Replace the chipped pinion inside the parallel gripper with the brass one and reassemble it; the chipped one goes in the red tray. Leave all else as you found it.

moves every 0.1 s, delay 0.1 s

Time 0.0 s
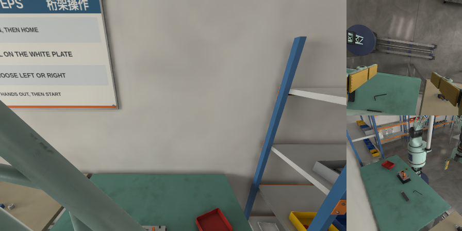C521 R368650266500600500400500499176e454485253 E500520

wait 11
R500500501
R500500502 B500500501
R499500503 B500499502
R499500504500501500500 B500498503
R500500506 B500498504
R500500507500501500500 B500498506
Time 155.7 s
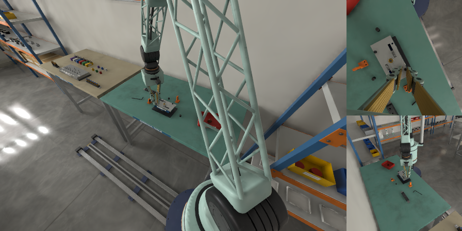C549 R466653422500600498409499459015e499478354 E479548

R495501484
R504500473
R511500479
R511500496
R505500516
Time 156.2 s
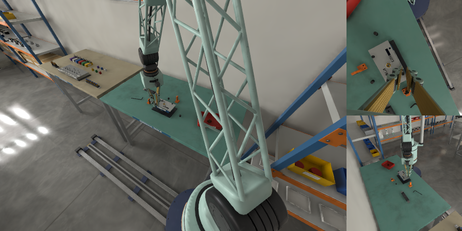C548 R468653416500600501409501459014e500475350 E479548

R496500527
R489501521
R489501506
R494500491
R500500486
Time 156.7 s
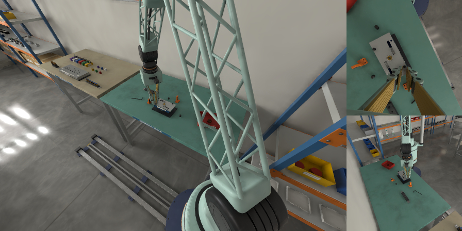C548 R464653421500600500409500459015e498478353 E479548

R504500490
R505500496
R504500500
hold
hold
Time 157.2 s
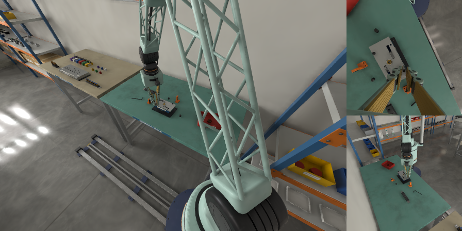C548 R466653419500600500409500459014e499476352 E479548

R500500501500500500485
hold
R500500500
hold
hold
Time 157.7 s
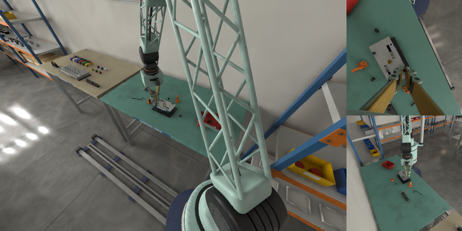C548 R466653419500600500409500459008e499477352 E479548

hold
R500500500500517500500
R500500500500534500500
R500500500500534500500
R500500500500519500500
hold
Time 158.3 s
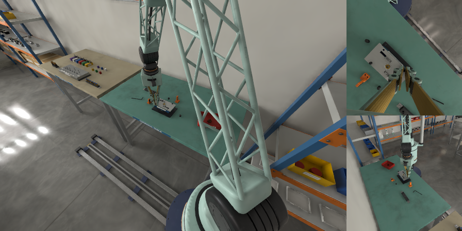C548 R466653419500600500400500497007e499477352 E479548

hold
R500500500500517500500
R500500500500534500500
R500500500500534500500
R500500500500519501500
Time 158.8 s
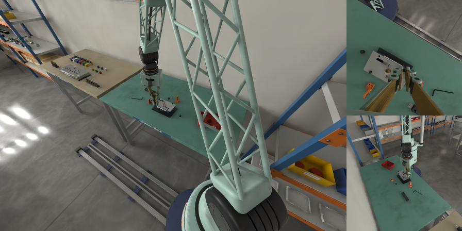C548 R466653419501600500403501523008e499477352 E479548

hold
hold
R499500500500500499510
R500500500500500499506
hold
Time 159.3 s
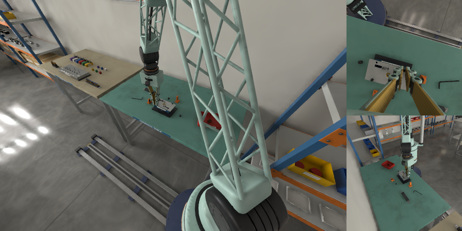C548 R466653419500600501408500539009e499477352 E479548

R500500500
hold
hold
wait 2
R499489505500498500508
R497481512500494500500
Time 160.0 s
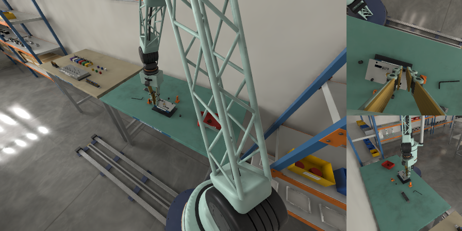C548 R466653419500600500408500538014e499477352 E479548

R495484521500488500500
R494496529499484500500
R493503533499481500500
R493504534500480500500
R493504534501481500500
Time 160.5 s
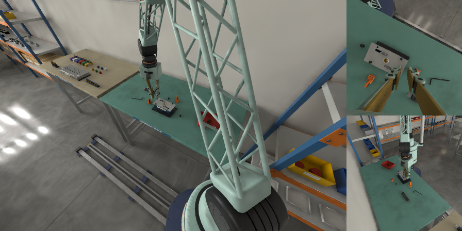C548 R463648432501600499401501512022e499482358 E479548

R493504534501481501500
R492504535501481501500
R492505535502481501500
R492504534502481500500
R493503534502481500500
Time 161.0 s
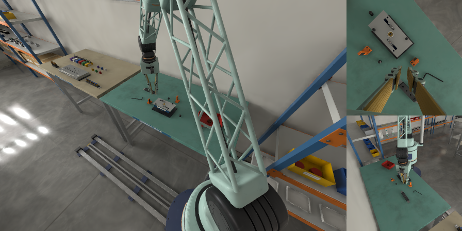C548 R459650451500600499403500477022e496492369 E479548

R493504534501481501500
R494506533501482501500
R494512530502484501500
R494520525502486501500
R497528514502492500500
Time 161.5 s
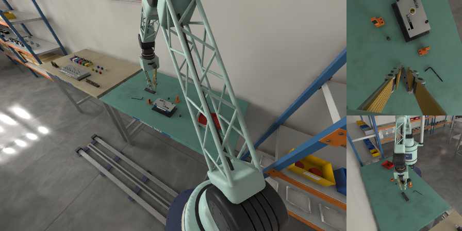C548 R455653466500600498414500449022e494503378 E479548

R499529505
R499518500
hold
hold
hold
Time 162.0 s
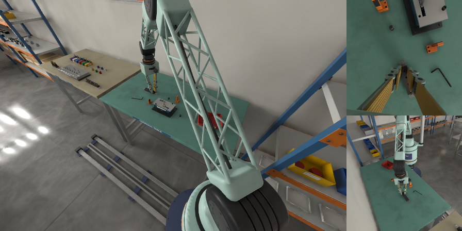C548 R454663470500600500418500442022e492510382 E479548

hold
R500501500500500500485
hold
hold
hold
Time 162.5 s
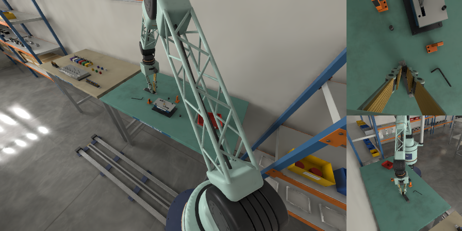C548 R454663470500600500418500443013e492510382 E479548

hold
hold
R500500500500500500497
hold
hold
R500484500
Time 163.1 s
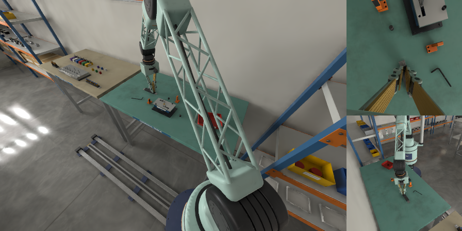C548 R454663470500600500418500443009e492510382 E479548

R501469498
R507461488
R513467476
R519475464
R521483457
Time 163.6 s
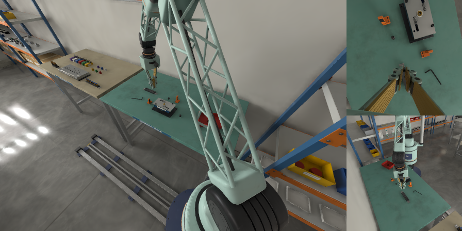C548 R458648463500600501418501443009e496499375 E479548

R523490455
R524490454
R524490454
R524490454
R524490454
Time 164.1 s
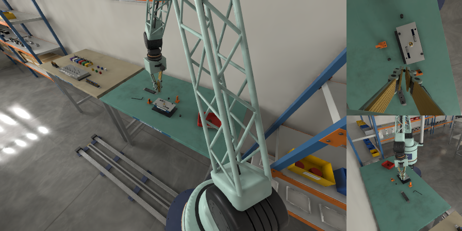C548 R471642439499600502418501443009e504480359 E479548

R524491454
R524490453
R524492455
R523499457
R520508462
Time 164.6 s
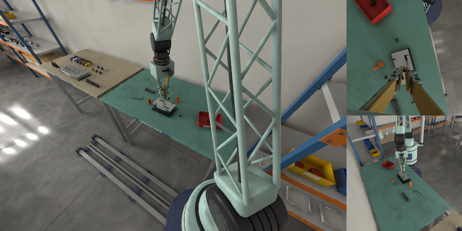C548 R484637415499600502418501443009e513465342 E479548

R512518477
R504524491
R500518500
hold
R500499500
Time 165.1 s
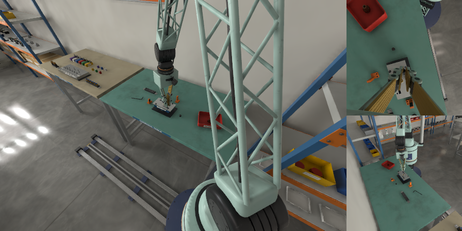C548 R489645407500600500418500443009e514465342 E479548

hold
hold
hold
R500505497
R500510495
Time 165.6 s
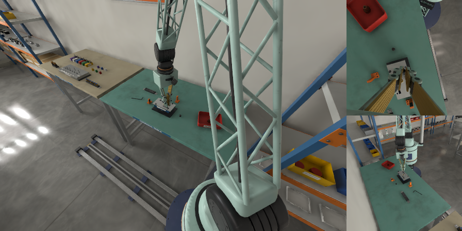C548 R488646407500600500418500443009e513466342 E479548

R500513496
R500512498
R500510499
R500507500
R500505501
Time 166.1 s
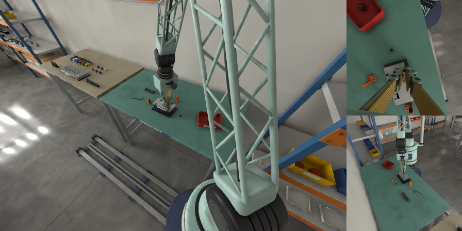C548 R489651405500600500418500443009e512468345 E479548

R500503500
hold
hold
R500500500500500500506
hold
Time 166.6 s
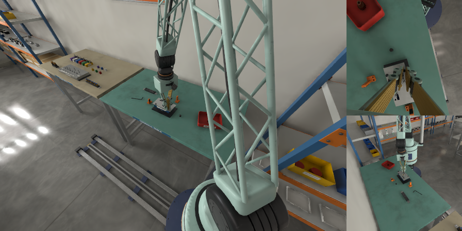C548 R489653405500600500418500443009e512468346 E479548

hold
hold
hold
R500501500
R499501499
R497501498
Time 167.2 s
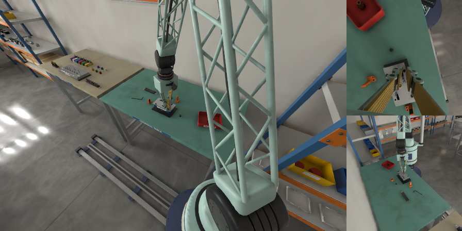C548 R488653405500600500418500443015e511469346 E479548

R498500494
R501500488
R506500487
R510500495
R507500508
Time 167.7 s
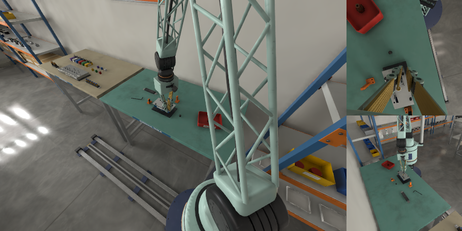C548 R490653402501600501418501443015e512467345 E479548

R498500520
R490500519
R488500509
R493500493
R501500479
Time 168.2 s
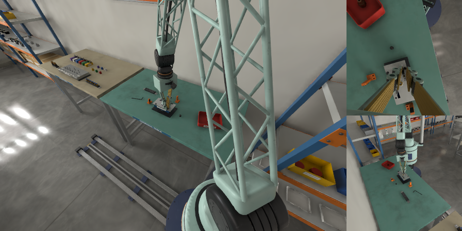C548 R487653406500600499418500442016e511469347 E479548

R510500480
R513500491
R507500507
R498500520
R490500519
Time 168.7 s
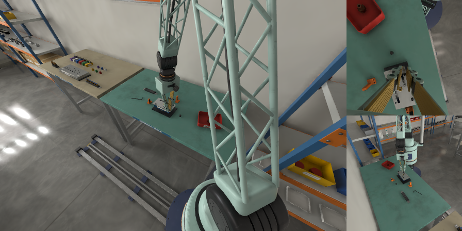C548 R491653404500600500418500442016e513468345 E479548

R488500509
R493500493
R502500479
R510500480
R512500491
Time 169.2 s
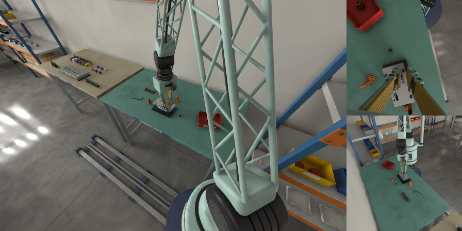C548 R489653403500600501418501442016e511468345 E479548

R507500507
R498500521
R490500519
R488501508
R493502493501501500500
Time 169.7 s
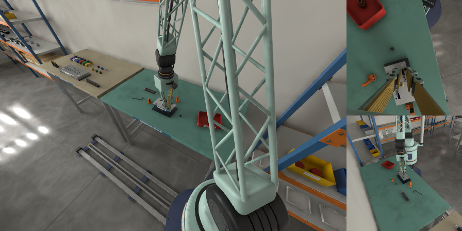C549 R488653407500600499418500443015e511470348 E479548

R502501479
R510500481
R513502490
R507501507
R498500520
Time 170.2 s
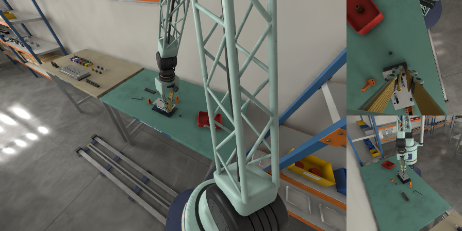C548 R491653403500600501418500443015e513468346 E479548

R490500519
R488500509
R493501493
R501501480
R510500481
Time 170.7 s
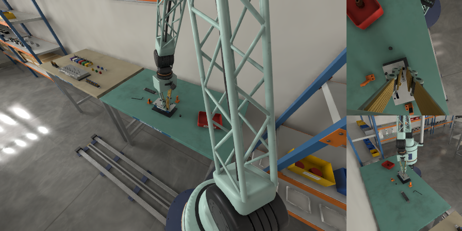C549 R488653405500600500418501443017e511468346 E479548

R513500490
R507501507
R498501521
R490500519
R488500508
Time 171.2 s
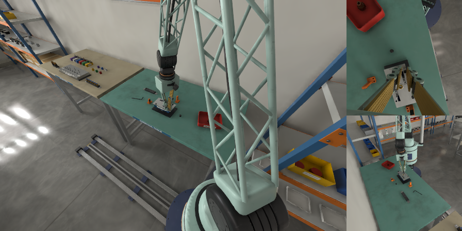C548 R489653407499600499418499443016e513468347 E479548

R493501493
R502500480
R510500480
R512500491
R507500507
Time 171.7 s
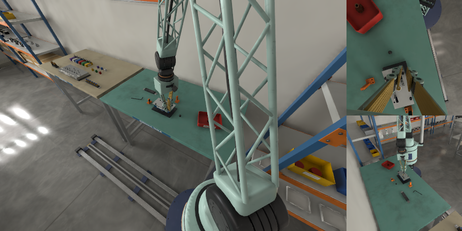C548 R490653402500600501418501443015e513467345 E479548

R498500521
R490500519
R488501508
R493500492
R502500480
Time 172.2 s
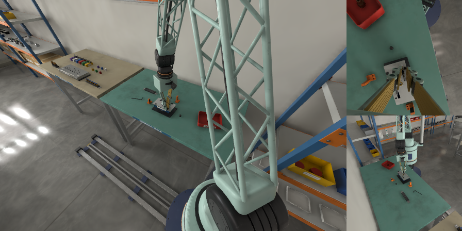C548 R487653407500600499418499443015e511470348 E479548

R510500480
R513500490
R509500503
R501500513
R497501513
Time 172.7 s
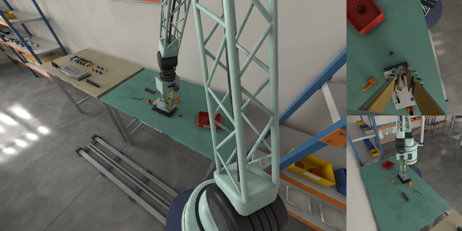C548 R491653404500600500418500443016e513468346 E479548

R498501510
hold
hold
R502500503
R500500502
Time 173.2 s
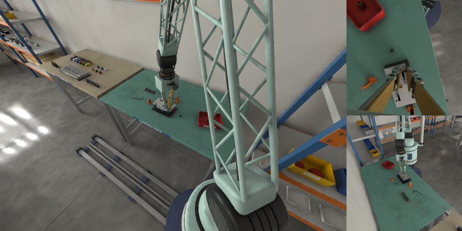C548 R490653406499600499418499443016e513469347 E479548

R497500500
R497500498501500499484
R498500498
hold
hold
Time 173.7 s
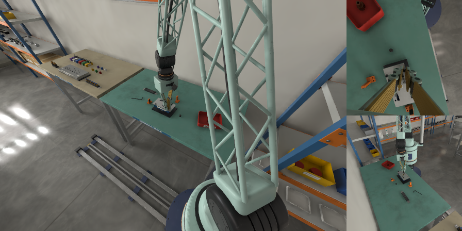C548 R489653405500600500418500443008e512469347 E479548

hold
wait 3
R500500501500517500500
R500500501500534500500
R500500500500534500500
R500500500500519501500
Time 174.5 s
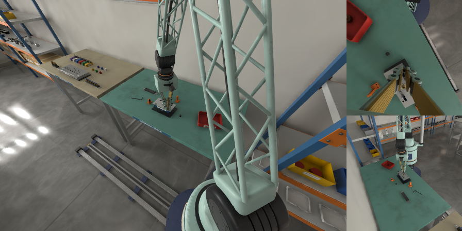C548 R489653405500600500403500475008e511469347 E479548

hold
hold
R500500500500517499500
R500500500500533499500
R500500500500534500500
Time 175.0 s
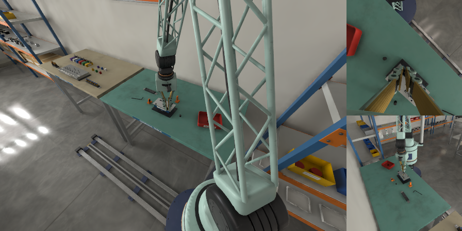C548 R489653406501600500400501505008e511469347 E479548

R500500500500519501500
hold
hold
R500500500500517499500
R500500500500534500500
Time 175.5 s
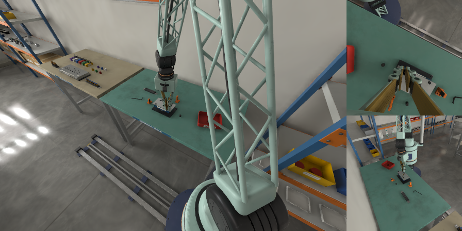C548 R489653406500600500403500524007e512469347 E479548

R500500500500534500500
R500500500500519500500
R499500499500506500500
hold
hold
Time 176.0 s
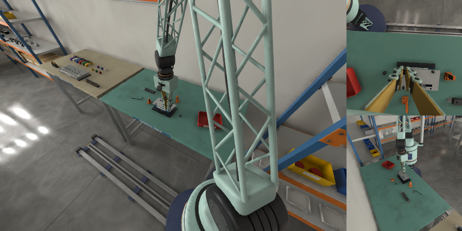C548 R489653405500600500419500558008e511469347 E479548

R500500500500500500510
R500500500500500500506
hold
hold
hold
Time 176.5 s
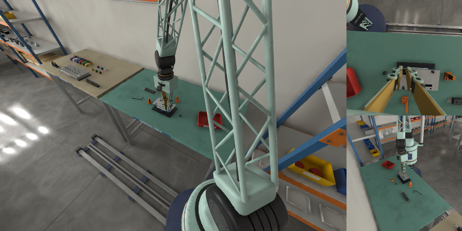C548 R489653405500600500419500558014e511469346 E479548

hold
R499483501
R497469504500499500509
R489470515500493500500
R481487528499486500500
R475499538499482500500
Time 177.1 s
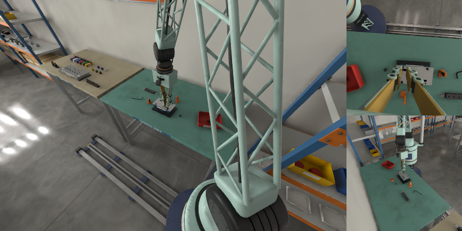C548 R485643410500600501415500553023e512466343 E479548

R473504541500481500500
R472507542500481500500
R472507542501481501500
R472506542502481501500
R472506542502481501500
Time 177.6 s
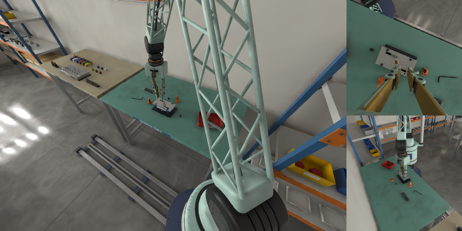C548 R471645431501600498402501520023e503479357 E479548

R472507541502481501500
R472507542502480502500
R472507542502480502500
R472507542502481501500
R471507542502481501500
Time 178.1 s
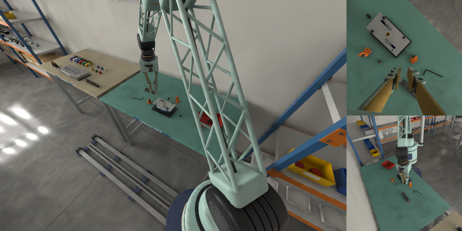C548 R457647451501600498401501487023e496491367 E479548

R471506542502481501500
R472507542502481502500
R473508541502481502500
R476515537502483501500
R480523530502487501500
